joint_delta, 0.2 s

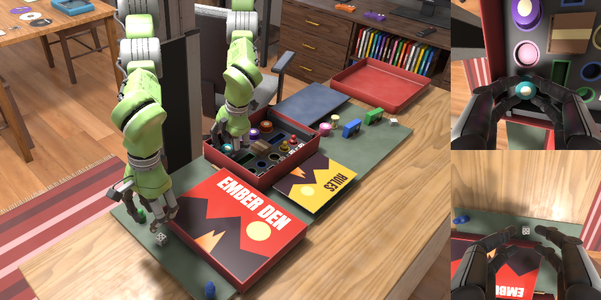R joints 35 1 55 46 133 128 -90, 467 -456 914, 0 -4 -100, -99 -16 0, 29, tips 18 -22 147, 18 23 147, -18 22 146, -18 -22 146. L joints -46 7 41 49 138 133 -2, 359 -122 852, -20 0 -98, 98 -1 -20, 16, tips 19 16 145, 18 -16 145, -18 -15 145, -18 16 145. Torso joints 763. Base. Camera 969 -731 1546, -55 54 -63, 70 71 0

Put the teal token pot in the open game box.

R500510454505531446533500t500500500i500500500m500500500r500500500 L500500500500500500500505t500502500i500497500m500498500r500502500 B500500500
